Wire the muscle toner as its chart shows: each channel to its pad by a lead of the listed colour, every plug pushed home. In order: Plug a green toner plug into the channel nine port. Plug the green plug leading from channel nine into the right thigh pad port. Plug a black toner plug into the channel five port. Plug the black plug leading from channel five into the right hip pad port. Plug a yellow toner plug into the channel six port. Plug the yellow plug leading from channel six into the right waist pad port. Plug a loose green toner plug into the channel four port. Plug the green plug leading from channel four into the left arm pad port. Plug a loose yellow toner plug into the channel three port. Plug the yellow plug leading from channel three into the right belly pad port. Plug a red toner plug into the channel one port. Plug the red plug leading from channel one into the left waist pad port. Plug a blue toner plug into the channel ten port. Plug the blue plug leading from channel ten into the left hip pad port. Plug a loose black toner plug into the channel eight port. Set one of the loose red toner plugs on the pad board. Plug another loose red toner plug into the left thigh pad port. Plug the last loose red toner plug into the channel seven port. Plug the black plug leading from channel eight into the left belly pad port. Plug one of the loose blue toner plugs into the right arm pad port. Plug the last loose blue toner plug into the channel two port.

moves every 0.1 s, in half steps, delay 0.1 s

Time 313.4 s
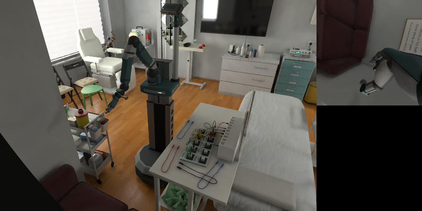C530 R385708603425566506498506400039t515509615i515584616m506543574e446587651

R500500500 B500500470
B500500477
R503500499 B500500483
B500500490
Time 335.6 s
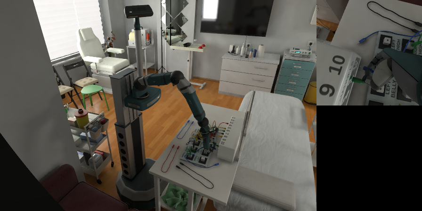C530 R594756535567570523451566442001t519535606i518556608m507545562e526631572

R499498497483486485500
R498498496481484484500
R498498499485488486500
R500498500491494492500
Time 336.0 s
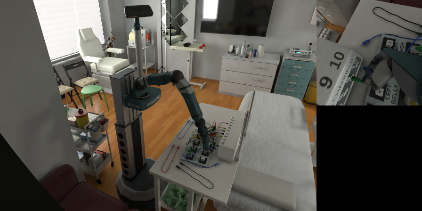C530 R594755534572566522464562430001t519535606i518556608m507545562e526629572

hold
hold
R504500498
R507500495
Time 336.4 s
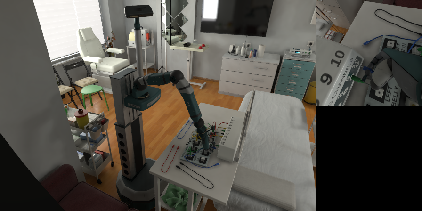C530 R594755534572566522465562429001t519535606i518556608m507545562e526629572

R507500495
R504500498
R504500498
R504500498
